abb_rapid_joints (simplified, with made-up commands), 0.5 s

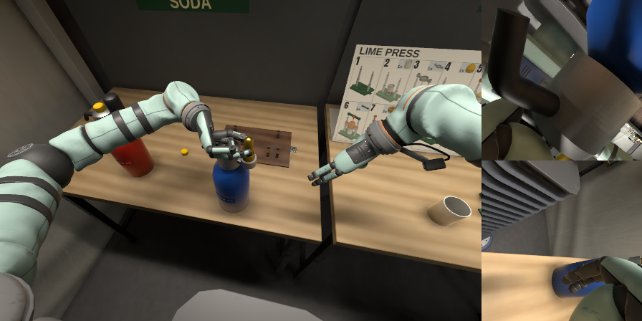R joints 65 60 -48 110 129 -85 -48, 452 -122 170, 31 10 -95, -55 83 -9, 81, tips 13 -10 103, 18 89 104, 3 89 105. L joints 59 55 -47 95 -49 97 -26, 414 70 262, 1 -100 0, 100 1 1, 6, tips 13 -26 104, 13 -51 106, 6 -38 53. Torso joints 221. Base. Head 12 43. Camera 153 17 558, 60 15 -78, 21 -98 -3
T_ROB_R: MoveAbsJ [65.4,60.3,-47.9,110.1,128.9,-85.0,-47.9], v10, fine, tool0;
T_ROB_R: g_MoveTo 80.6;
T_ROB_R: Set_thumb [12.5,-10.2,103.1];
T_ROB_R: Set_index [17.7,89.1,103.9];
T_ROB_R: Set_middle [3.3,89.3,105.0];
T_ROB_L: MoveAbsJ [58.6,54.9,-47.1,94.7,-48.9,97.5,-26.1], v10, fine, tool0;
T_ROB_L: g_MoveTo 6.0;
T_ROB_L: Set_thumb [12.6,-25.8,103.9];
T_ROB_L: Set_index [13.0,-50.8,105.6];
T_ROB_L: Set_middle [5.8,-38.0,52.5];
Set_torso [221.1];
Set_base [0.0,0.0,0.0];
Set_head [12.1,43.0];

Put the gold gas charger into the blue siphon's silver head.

T_ROB_R: Set_thumb [12.5,-10.4,103.1];
T_ROB_R: Set_middle [3.3,89.2,104.8];
T_ROB_L: MoveAbsJ [58.6,55.0,-47.5,94.6,-49.5,97.5,-26.3], v10, fine, tool0;
T_ROB_L: g_MoveTo 0.0;
T_ROB_L: Set_thumb [13.3,-36.5,100.6];
T_ROB_L: Set_index [14.9,-38.9,101.7];
T_ROB_L: Set_middle [5.8,-38.0,52.4];
Set_base [-0.2,0.0,0.0];
Set_head [11.9,43.1];
